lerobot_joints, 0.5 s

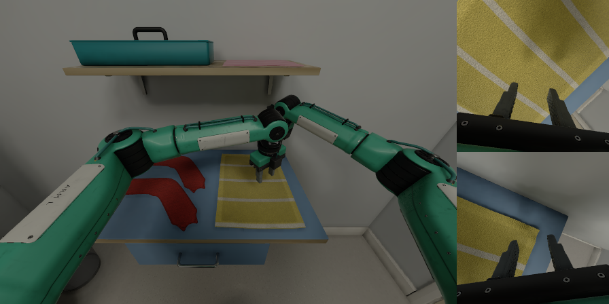R joints 89 30 -78 70 73 -87 5, 793 -222 902, 32 -2 -95, 52 -83 19, 45. L joints 95 2 -84 83 86 -91 -66, 574 -133 901, 13 -7 -99, 53 -84 13, 46. Torso joints 475. Base. Head 0 33. Camera 145 -1 1286, 83 0 -55, 0 -100 0
{"right_j1.pos": 89.5, "right_j2.pos": 29.8, "right_j3.pos": -78.1, "right_j4.pos": 69.7, "right_j5.pos": 72.5, "right_j6.pos": -86.8, "right_j7.pos": 5.0, "right_grip.pos": 41, "left_j1.pos": 94.5, "left_j2.pos": 2.0, "left_j3.pos": -84.4, "left_j4.pos": 83.5, "left_j5.pos": 86.5, "left_j6.pos": -90.8, "left_j7.pos": -66.3, "left_grip.pos": 42, "t1.pos": 475.1, "forward.pos": 0.0, "left.pos": 0.0, "turn_left.pos": 0.0, "pan.pos": 0.0, "tilt.pos": 33.2}

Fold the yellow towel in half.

{"right_j1.pos": 87.9, "right_j2.pos": 29.9, "right_j3.pos": -74.7, "right_j4.pos": 70.2, "right_j5.pos": 72.5, "right_j6.pos": -89.7, "right_j7.pos": 35.1, "right_grip.pos": 44, "left_j1.pos": 95.2, "left_j2.pos": -10.5, "left_j3.pos": -82.7, "left_j4.pos": 84.1, "left_j5.pos": 93.9, "left_j6.pos": -96.3, "left_j7.pos": -82.1, "left_grip.pos": 46, "t1.pos": 472.5, "forward.pos": 0.0, "left.pos": -0.1, "turn_left.pos": 0.0, "pan.pos": -0.1, "tilt.pos": 33.2}
